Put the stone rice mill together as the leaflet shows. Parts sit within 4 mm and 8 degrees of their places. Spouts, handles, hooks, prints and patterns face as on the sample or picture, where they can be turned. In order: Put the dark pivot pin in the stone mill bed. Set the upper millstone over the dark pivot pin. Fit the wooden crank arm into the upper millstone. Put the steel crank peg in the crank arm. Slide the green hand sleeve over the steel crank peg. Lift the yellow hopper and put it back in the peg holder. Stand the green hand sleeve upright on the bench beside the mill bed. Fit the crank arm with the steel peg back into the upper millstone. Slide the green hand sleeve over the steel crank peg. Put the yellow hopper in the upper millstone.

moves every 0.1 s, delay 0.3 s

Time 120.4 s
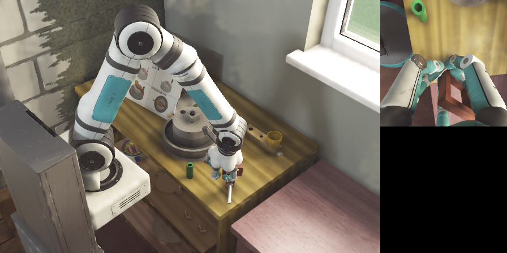C541 R520776510493595530595516473030t500481645i520493645m516517645r483521646l480494646e466634481

Rt500487501i513496501m506508501r494510501l488496501
Rt500488500i512496500m506509500r493510500l488496500
Rt500488500i512497500m507509500r493510500l488496500
Rt500490500i510497500m506509500r494508500l490497500
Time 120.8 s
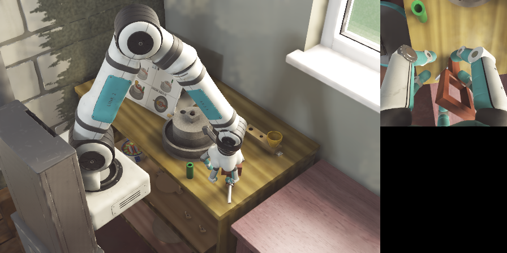C541 R520776510493595530595516473059t500464646i534489647m522530646r477531647l466489647e466634481

Rm504506500
Rr499502500
R502497499l498499500
R505492498t500497500i504499500m502503500r498502500l496498500
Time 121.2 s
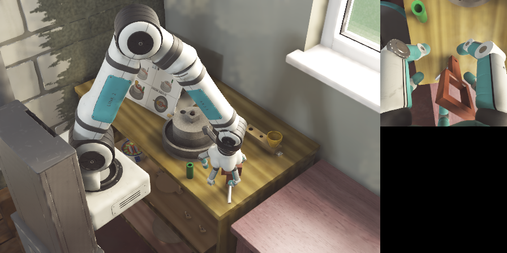C541 R520776510493595530595516473086t500449647i548485647m530541647r469542647l452485647e466634481

R508488497t500497500
R510486497
R509488498499502500500
R506491499496507501500
